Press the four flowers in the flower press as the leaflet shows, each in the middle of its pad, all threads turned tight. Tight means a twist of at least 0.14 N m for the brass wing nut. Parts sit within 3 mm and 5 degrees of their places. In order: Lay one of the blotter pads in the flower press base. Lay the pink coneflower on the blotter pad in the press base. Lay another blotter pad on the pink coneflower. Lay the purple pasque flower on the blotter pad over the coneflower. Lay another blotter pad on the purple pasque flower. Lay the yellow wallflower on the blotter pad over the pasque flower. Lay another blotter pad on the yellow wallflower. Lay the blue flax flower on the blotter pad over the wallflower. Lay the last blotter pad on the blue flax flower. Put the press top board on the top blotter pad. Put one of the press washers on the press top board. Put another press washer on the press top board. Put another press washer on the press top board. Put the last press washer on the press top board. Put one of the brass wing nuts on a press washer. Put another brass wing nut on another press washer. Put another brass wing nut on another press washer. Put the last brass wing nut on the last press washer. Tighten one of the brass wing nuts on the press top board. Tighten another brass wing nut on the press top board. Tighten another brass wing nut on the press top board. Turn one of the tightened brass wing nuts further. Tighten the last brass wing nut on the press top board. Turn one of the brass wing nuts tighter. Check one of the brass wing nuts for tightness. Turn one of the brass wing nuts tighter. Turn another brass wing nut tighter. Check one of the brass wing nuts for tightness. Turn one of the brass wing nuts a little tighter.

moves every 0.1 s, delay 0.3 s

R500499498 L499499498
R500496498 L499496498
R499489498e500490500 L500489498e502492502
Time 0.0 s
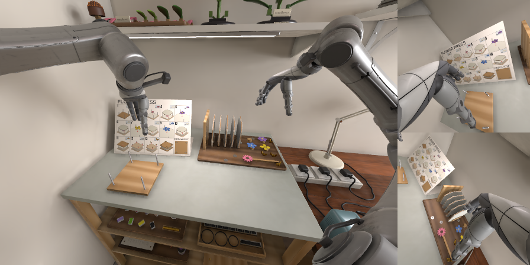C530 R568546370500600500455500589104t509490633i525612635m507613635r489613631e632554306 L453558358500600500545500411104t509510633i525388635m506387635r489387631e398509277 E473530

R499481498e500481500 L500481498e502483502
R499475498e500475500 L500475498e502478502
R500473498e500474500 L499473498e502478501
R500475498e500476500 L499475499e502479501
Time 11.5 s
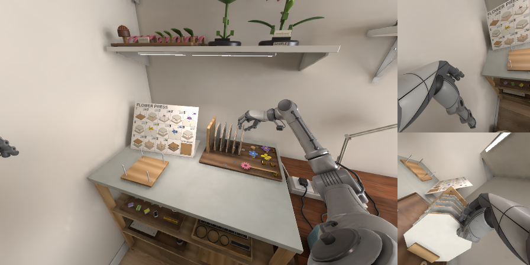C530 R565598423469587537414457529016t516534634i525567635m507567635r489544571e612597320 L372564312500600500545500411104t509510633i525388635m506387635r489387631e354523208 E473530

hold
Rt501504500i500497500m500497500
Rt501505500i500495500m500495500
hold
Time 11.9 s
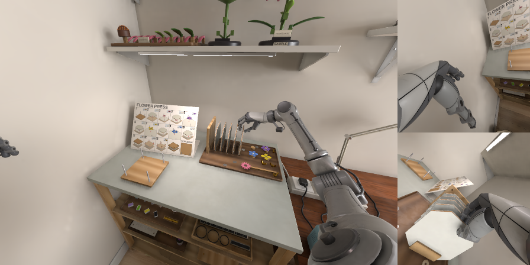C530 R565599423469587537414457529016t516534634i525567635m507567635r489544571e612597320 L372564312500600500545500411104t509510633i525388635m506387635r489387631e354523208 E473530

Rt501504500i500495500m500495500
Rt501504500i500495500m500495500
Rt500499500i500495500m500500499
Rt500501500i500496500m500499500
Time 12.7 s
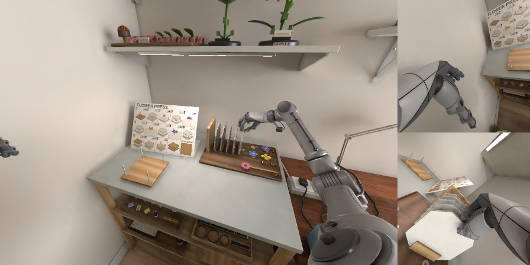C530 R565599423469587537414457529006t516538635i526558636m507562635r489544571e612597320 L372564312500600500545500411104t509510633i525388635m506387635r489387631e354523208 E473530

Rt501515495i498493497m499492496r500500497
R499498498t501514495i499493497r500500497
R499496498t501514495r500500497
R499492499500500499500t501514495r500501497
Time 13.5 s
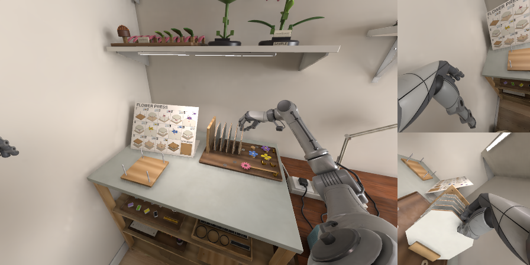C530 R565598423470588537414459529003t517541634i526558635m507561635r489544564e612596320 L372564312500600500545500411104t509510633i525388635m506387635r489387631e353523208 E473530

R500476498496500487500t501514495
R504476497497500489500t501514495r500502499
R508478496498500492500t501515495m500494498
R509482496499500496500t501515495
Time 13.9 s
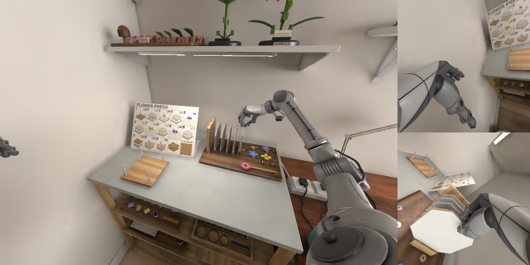C530 R565591423484593532408474530002t517541634i526558635m507560635r489545561e612588324 L372564312500600500545500411104t509510633i525388635m506387635r489387631e354523208 E473530

R507487496t501515495
R504492497t501515495
Rt501515495
Rt501515495
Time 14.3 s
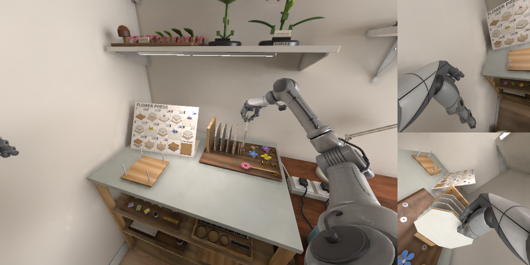C530 R568583422493595530406484531002t517541634i526558635m507559635r489547560e613578327 L372564312500600500545500411104t509510633i525388635m506387635r489387631e354523208 E473530

Rt501515495
Rt502515495
Rt502515495
Rt502515495
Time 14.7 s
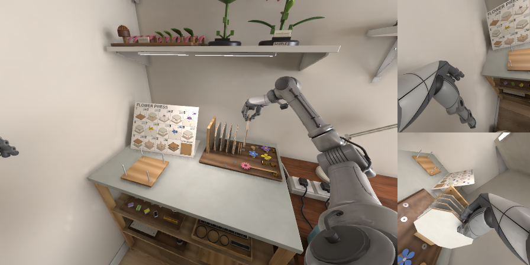C530 R569582422493595529406484531002t517541634i526558635m507559635r489547560e613577327 L372564312500600500545500411104t509510633i525388635m506387635r489387631e354523208 E473530

R499497497500500499500t502515495
R498495494502499497500t502515495
R495492489504498494500t502515495
R492488483507498491500t502515495
R488483477509497488500t502515495
R486481474510496485500t502515494
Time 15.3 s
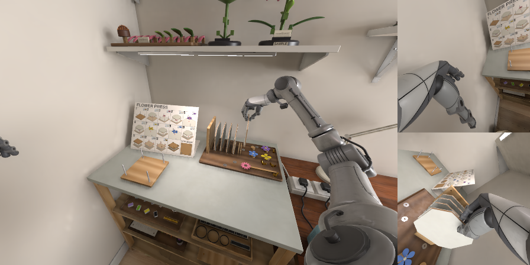C530 R568581421495595530406485530002t517541634i526558635m507559635r489547560e613577327 L372564312500600500545500411104t509510633i525388635m506387635r489387631e354523208 E473530

R483480473510496484500t502515494
R482480474509496484500t502515494
R479479474509495483500t502515495
R477478474508495483500
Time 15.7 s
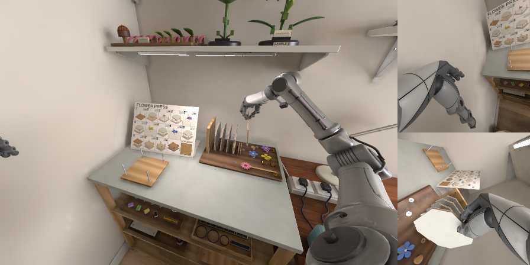C530 R565575414509590542403498525002t517541634i526558635m507559635r489547560e618574323 L372564312500600500545500411104t509510633i525388635m506387635r489387631e354523208 E473530

R475478475508495483500
R473478475507495483500
R470478475506494482500
R467477476505493482500
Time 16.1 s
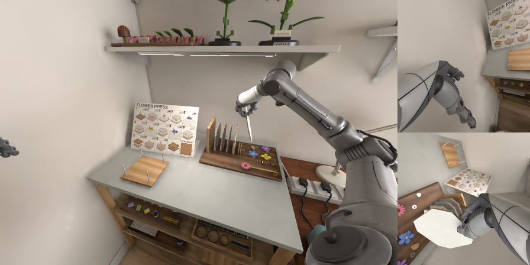C530 R557566404528579555404519520002t517541634i526558635m507559635r489547560e620566323 L372564312500600500545500411104t509510633i525388635m506387635r489387631e354523208 E473530

R463477477504493482500
R459477477503492483500e461475529
R456477478502491483500e460464525
R454478479501490483500e458457521
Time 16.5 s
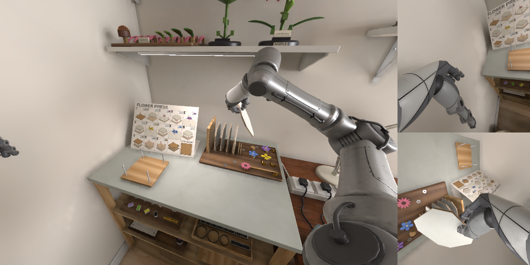C530 R545557394542564565411542516001t517541634i526558635m507559635r489547560e613556330 L372564312500600500545500411104t509510633i525388635m506387635r489387631e354523208 E473530

R451480480499490484500e455458519
R449481482499489486500e451460516
R448483484498488487500e452459511
R447486485498487488500t502516495i499495499m499495498e452459506
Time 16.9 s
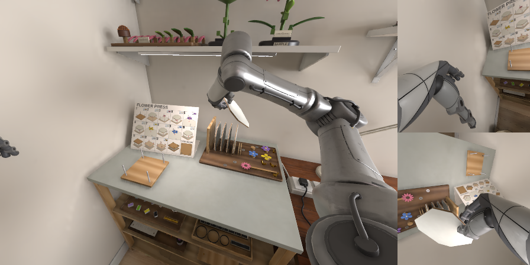C530 R527547386548550572423564507001t517541634i526558635m507559635r489547560e597542340 L372564312500600500545500411104t509510633i525388635m506387635r489387631e354523208 E473530

R446490486497487489500e453461502
R446493487497487490500e453461497
R446497489497486491500e453465495
R446501490497486492500e452479498
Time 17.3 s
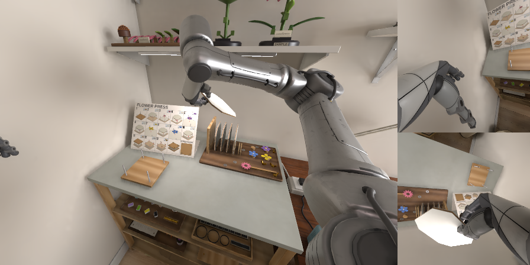C530 R505540380545542579438578494001t517541634i526558635m507559635r489547560e578525345 L372564312500600500545500411104t509510633i525388635m506387635r489387631e354523208 E473530

R447506492497487493500e450494502
R447512493497487494500t502515494i498494497e450504503
R449517493497487495500e452510503
R451522493497487495500e455512502
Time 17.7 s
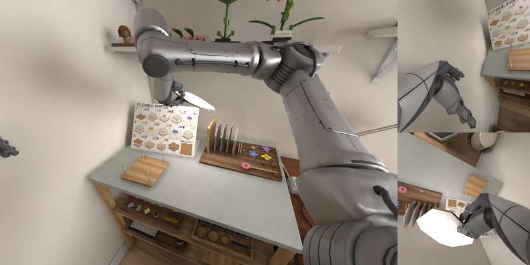C530 R481539376536539585453586480001t517541635i526558636m507559635r489547560e558511344 L373564312500600500545500411104t509510633i525388635m506387635r489387631e354523208 E473530

R454527494498488496500
R458532495498489497500
R462538495498489497500
R466543495499490497500
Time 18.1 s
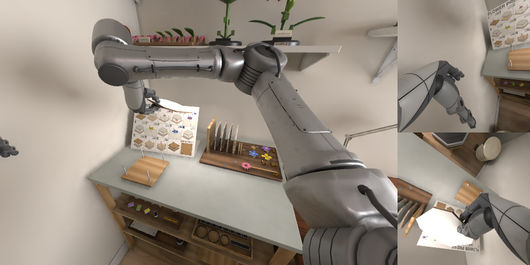C530 R458546373524541588466589468001t517541634i525558635m507559635r489547560e537512344 L373564312500600500545500411104t509510633i525388635m506387635r489387631e354523208 E473530

R470547495499491498500
R475549495499492499500t502516494
R481549495499492499500t502516494e482528502
R486548495499493499500t502516494e485528502
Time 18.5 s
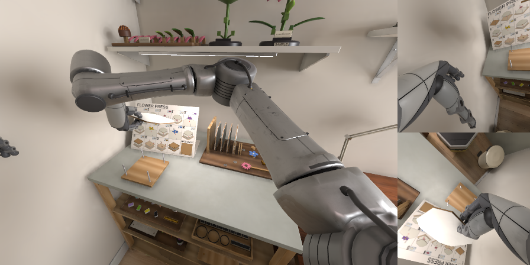C530 R441562371514542590477589462001t517541634i525558635m507559635r489547560e523521344 L373564312500600500545500411104t509510633i525388635m506387635r489387631e354523208 E473530

R489543495499495499500t502515494e488533503
R493538495499496500500t502515494
R496531496499497500500t502515494m500496498
R497525497t502516494i499494498
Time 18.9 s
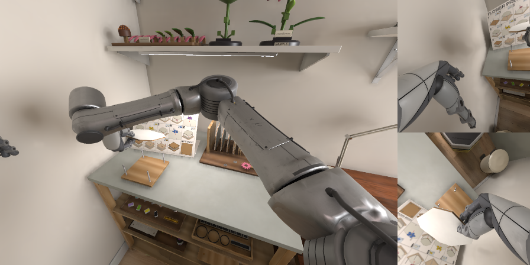C530 R431582369505543590483590459001t517541634i525558635m507559635r489547560e515532345 L373564312500600500545500411104t509510633i525388635m506387635r489387631e355523208 E473530

R498518498500498500500t501516494
R500512498t501516495
R501506498t501515495
Rt501515495
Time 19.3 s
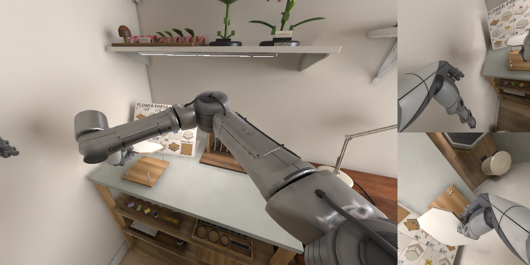C530 R427596368502544590486589457001t517541634i525558635m507559635r489547560e512542346 L373565312500600500545500411104t509510633i525388635m506387635r489387631e355523208 E473530

Rt501515495
Rt501516495
Rt501516494
Rt501516494
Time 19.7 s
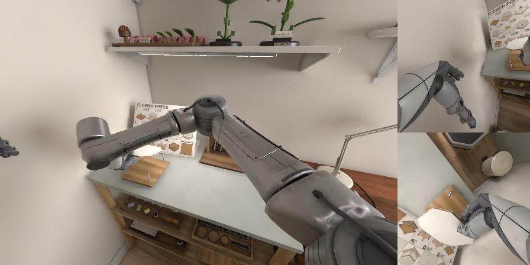C530 R427600367501544590487589457001t517541634i525558635m507559635r489547560e511544346 L373565312500600500545500411104t509510633i525388635m506387635r489387631e355523208 E473530

Rt501515494
Rt501515495
Rt501515495
Rt501515495
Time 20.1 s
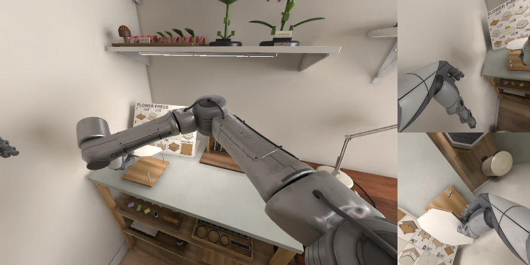C530 R427600367501544590486589457001t517541634i525558635m507559635r489547560e511544346 L373565312500600500545500411104t509510633i525388635m506387635r489387631e355523208 E473530

Rt501515494
R503499500t501515494m499496499
Rt501515494
R502500500t501515495
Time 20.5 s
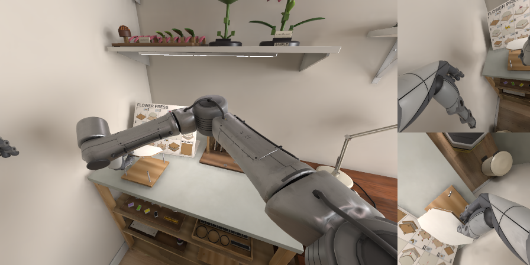C530 R427600367501544590486589457001t517541634i525558635m507559635r489547560e511544346 L373565312500600500545500411104t509510633i525388635m506387635r489387631e355523208 E473530

Rt501515495
Rt501515494
Rt501516494
R501500498500499500500t501515494
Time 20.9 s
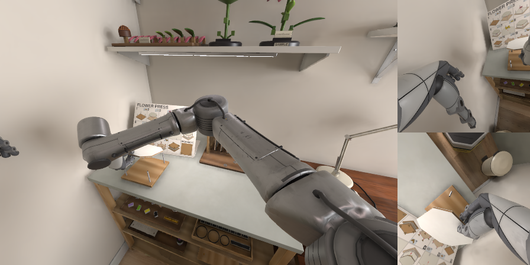C530 R427600367501544590486589457001t517541634i525558635m506559635r489547560e512544346 L373565312500600500545500411104t509510633i525388635m506387635r489387631e354523208 E473530

R501501497t501515494
R501505496500498500500t501515495
R501509496500498500500t501515495
R501513497500498500500t501515495
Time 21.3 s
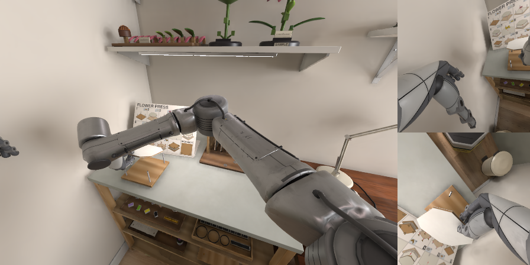C530 R427600367501544590487589457001t517541634i525558635m506559635r489547560e512544346 L373565312500600500545500411104t509510633i525388635m506387635r489387631e355523208 E473530

R501515498501499500500t501515494
R501517498t501515494
R501519499502500500500t501515494
R502520499502500500500t501515495
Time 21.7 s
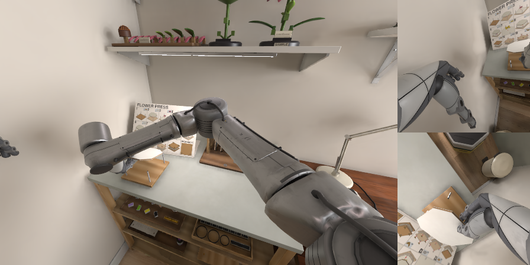C530 R427604366498544590488589456001t517541634i525558635m506559635r489547560e512547346 L373565312500600500545500411104t509510633i525388635m506387635r489387631e355523208 E473530

R502521499503500499500t501515495
R501521498503500499500t500515495
R501521498503499499500t500515494
R501518499504499499500t500515494
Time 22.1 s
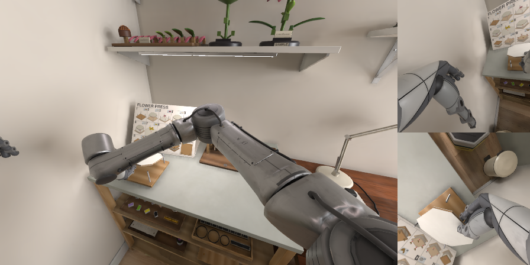C530 R427612366499542591488590458001t517541634i525558635m506559635r489547560e511552346 L373565312500600500545500411104t509510633i525388635m506387635r489387631e355523208 E473530

R502517499505500499500t500515494
R501515498506500499500t500515495
R501512498506500499500t500515495
R501508498505500499500t500515495
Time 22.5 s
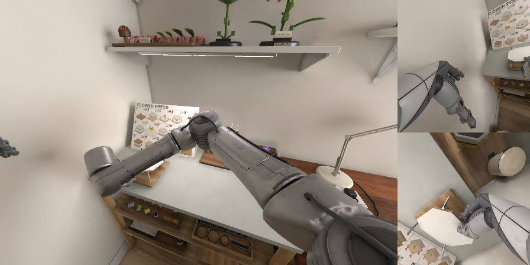C530 R427621366499537593490592463001t517541634i525558635m506559635r489547560e509557345 L373565312500600500545500411104t509510633i525388635m506387635r489387631e355523208 E473530

R502506499503500499500t500515494
Rt500515494
Rt500515494
Rt500515495
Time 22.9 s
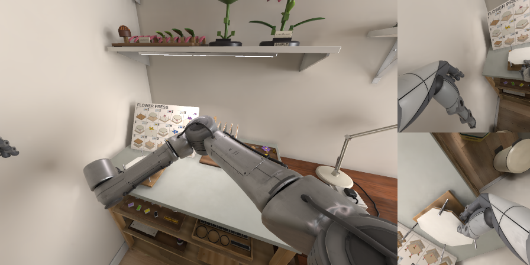C530 R427627365500530595492595470001t517541634i525558635m506559635r489547560e506561344 L373565312500600500545500411104t509510633i525388635m506387635r489387631e355523208 E473530

Rt500515495
Rt500512496i499495498m500497499
Rt500504499i500498500m500499500
R501499500498500501500t500499500i500501500m500501500
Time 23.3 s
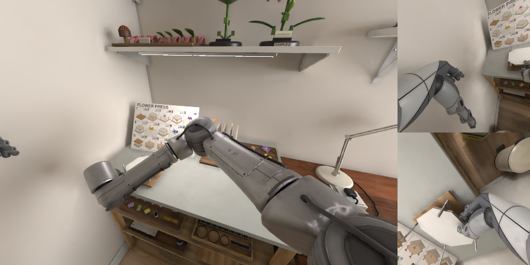C530 R427627365500529596492595471001t517541634i525558635m506559635r489547560e506562343 L373565312500600500545500411104t509510633i525388635m506387635r489387631e355523208 E473530

R501499500493500502500
R502499501489500504500i500501500m500501500
R502499500487500504500t500500499i500501500m500501500
R501500497487500504500t500497500i500503500m500503500
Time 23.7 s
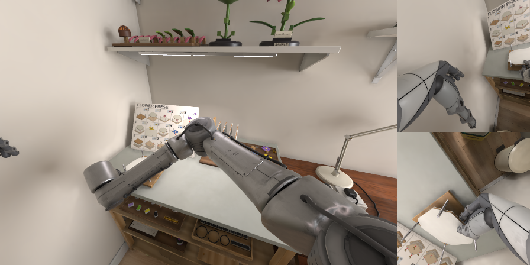C530 R427628365500530595492595470003t517540635i526559636m507560635r489547560e506562344 L373565312500600500545500411104t509510633i525388635m506387635r489387631e355523208 E473530

R499499492490500503500t499494500i500506500m500506500r500499503
R497499488495500502500t499495500m500506500r500497507
R496496485t500498500m500503500r500497507
R497492485r500498507
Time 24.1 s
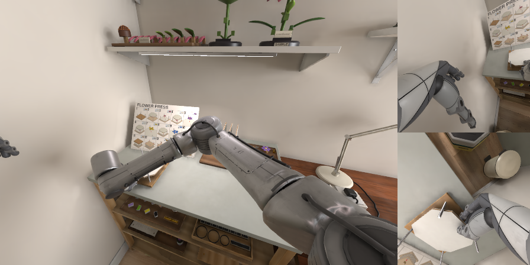C530 R426628365498546589487588454007t517539634i526561635m507562635r489547560e511562346 L373565312500600500545500411104t509510633i525388635m506387635r489387631e354523208 E473530

R498481487e494488498
R499471490r500500503e494480499
R499462493 Le500499502
R499459495r500500501
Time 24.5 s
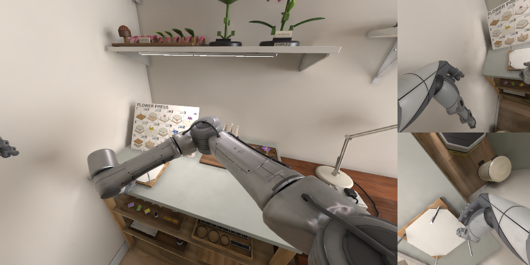C530 R425627359497550587486586450016t516534634i526566636m507567635r489544568e510561345 L373565312500600500545500411104t509510633i525388635m506387635r489387631e355523208 E473530

R500466496
R501478497
R501488499
hold
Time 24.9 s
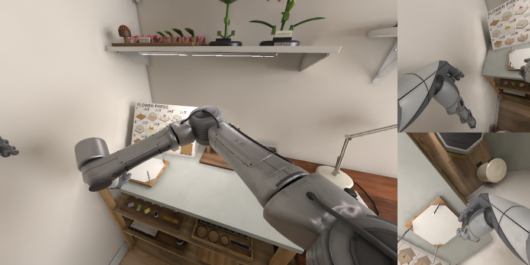C530 R424613356496550587486586450016t516535634i526566636m507567635r489544571e509551345 L373564312500600500545500411104t509510633i525388635m506387635r489387631e355522208 E473530

hold
hold
hold
Rt500499500i500503500
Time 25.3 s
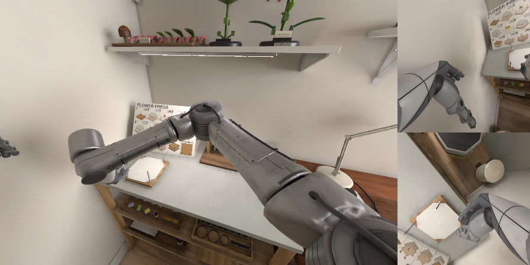C530 R423607355497550587486586450016t516535634i526566636m507567635r489544571e509548345 L373565312500600500545500411104t509510633i525388635m506387635r489387631e355523208 E473530

Rt498489502i499514503m499492494
Rt495474503i498530503m499480474
Rt494464500i495537500m500481457
Rt495466497i492531496m501489458
Rm501500472
Ri496507497m501501487
Ri498503499
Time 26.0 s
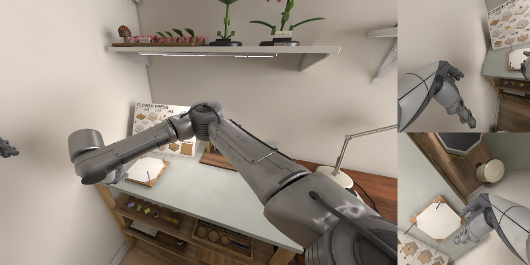C530 R423607355497550587486586450044t512511637i524595639m506547609r489544571e509548345 L373565312500600500545500411104t509510633i525388635m506387635r489387631e355523208 E473530

Rm500500498
R505497500499501500500t501506501i499498500
R510494500498502501500t502509501i500493501
R520490500496504502500t502512501i500490501
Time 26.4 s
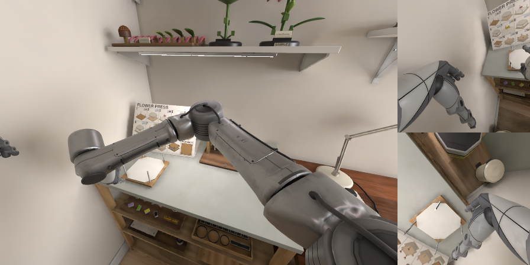C530 R423607355497550587486586450071t509491633i517609635m507547581r489544571e509548345 L373565312500600500545500411104t509510633i525388635m506387635r489387631e355523208 E473530

R532487500494506503500t502511500i500494499
R543485502491509504500t502511497
R551486503489511504500t502510494i500496499
R556489504489512504500t501505496i500493496
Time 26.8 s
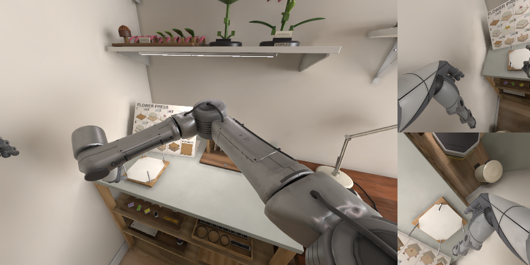C530 R428605355499552585483584448059t510499634i516602637m507547580r489544571e513547347 L373565312500600500545500411104t509510633i525388635m506387635r489387631e355523208 E473530

R557493505489512504500t501503497i500492495
R558496506488512504500t500505499i500496501m500500499
R559499507487512504500t500501499i500500499m500501500
R558501508488512505500t500499500i500499499m500500501
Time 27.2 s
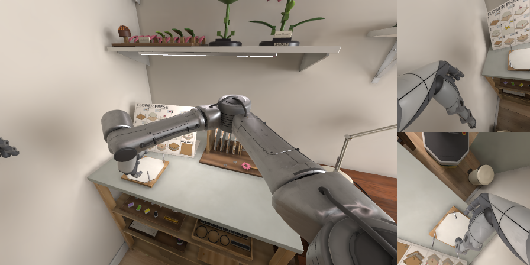C530 R447601356506564577470575440042t513512629i516595635m507547580r489544571e533545352 L373565312500600500545500411104t509510633i525388635m506387635r489387631e354523208 E473530

R558503509488512505500t500503500i501494497m500500499r500500499
R558505510487511504500t500509500i501490499m500500496r500500497
R558507510487511504500t500499500i500501499m500500499r500500501
R558508510487511504500t499500500i499500500r500500501e556499481
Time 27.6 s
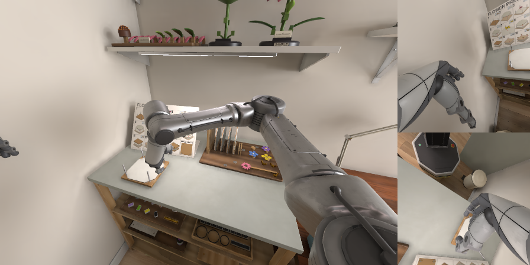C530 R471600358513576563455561435039t513514628i516590632m507547580r489544571e559546353 L373565312500600500545500411104t509510633i525388635m506387635r489387631e354523208 E473530

R557509511488511504500t499503499i500497499m500500499r500500498e552496478
R556509512488510503500t500510498i501490499m500500497
R556510513487510503500t500508499i501492499
R555512514487510503500t499504499i500497499m500500497r500500497
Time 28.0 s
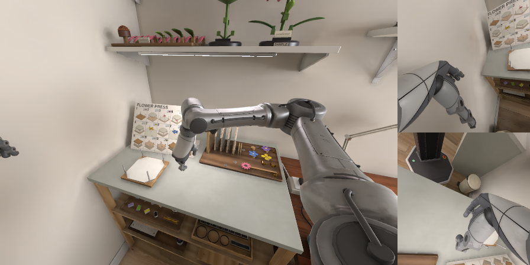C530 R495604362516587546441546433034t513516629i517587631m507547579r489544571e585547347 L372565312500600500545500411104t509510633i525388635m506387635r489387631e354523207 E473530

R555513515487510503500t498489501i499511499m500500504r500500504
R554514516487510503500
R553515517487510503500i499509500
R552515519488509502500e511502491
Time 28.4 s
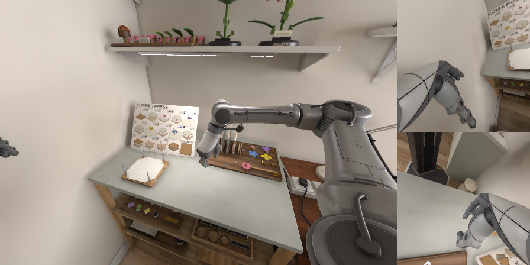C530 R518609367516595527430530436021t515525627i517577630m507547576r489544567e604545336 L372564312500600500545500411104t509510633i525388635m506387635r489387631e354523208 E473530

R551516521488509501500e505504496
R548516522488509501500
R543517523488509501500
R537515522489507501500
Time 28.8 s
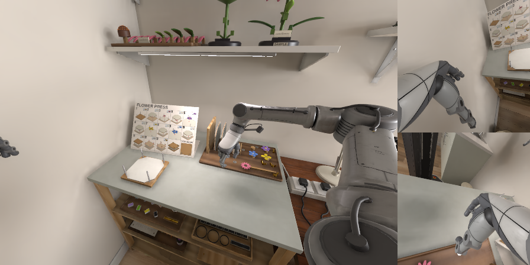C530 R540615374514599506420515442039t513513628i516589630m507547580r489544571e613545329 L372564312500600500545500411104t509510633i525388635m506387635r489387631e354523208 E473530

R529512519492506500500
R519509514495504500500
R510505509497502500500
R504502504498501499500
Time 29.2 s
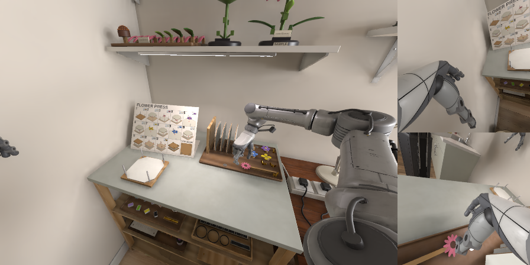C530 R559622383510599487413503451039t513513628i516589630m507547580r489544572e612550330 L372564312500600500545500411104t509510633i525388635m506387635r489387631e354523208 E473530

hold
hold
hold
hold
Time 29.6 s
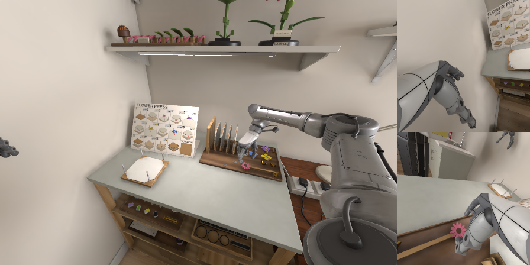C530 R564625387509598480411499455039t513513628i516589630m507547580r489544572e609554333 L372564312500600500545500411104t509510633i525388635m506387635r489387631e354523207 E473530

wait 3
R499498498
hold
R499499499
hold
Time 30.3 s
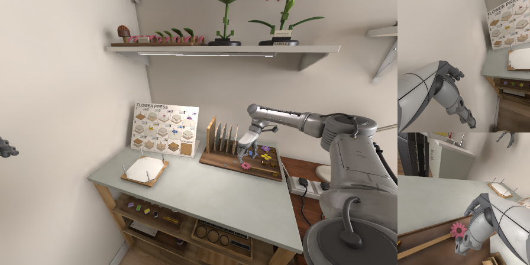C530 R564625387510598480411500455039t513513628i516589630m507547580r489544572e609554333 L372564312500600500545500411104t509510633i525388635m506387635r489387631e354523208 E473530

hold
R499502499
R499506499
R498511500
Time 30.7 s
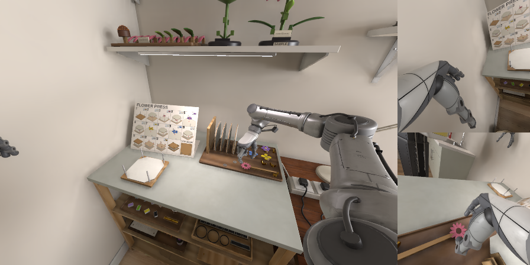C530 R564625387510598480411500455039t513513628i516589630m507547580r489544572e608554333 L372564312500600500545500411104t509510633i525388635m506387635r489387631e354523208 E473530

R498515500
R499516500
R500514500e495505504
R500509499
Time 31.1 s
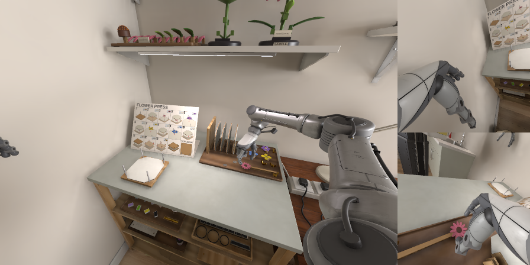C530 R564628387510598480411500455039t513513628i516589630m507547580r489544572e608556334 L372564312500600500545500411104t509510633i525388635m506387635r489387631e354523208 E473530

R499505498
hold
R500500499
hold
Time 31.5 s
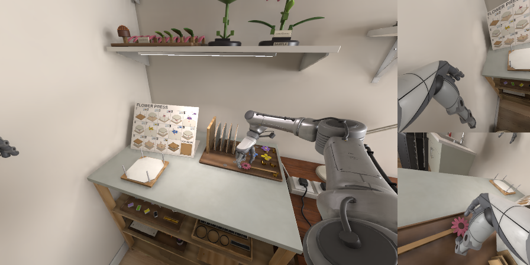C530 R563634388510598480411500455039t513513628i516589630m507547580r489544572e606558335 L372564312500600500545500411104t509510633i525388635m506387635r489387631e354523207 E473530

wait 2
Rt501504496i500496497
Rt501505494i500495495
R500499499501501500500i500495495
Rt501502497i501496497
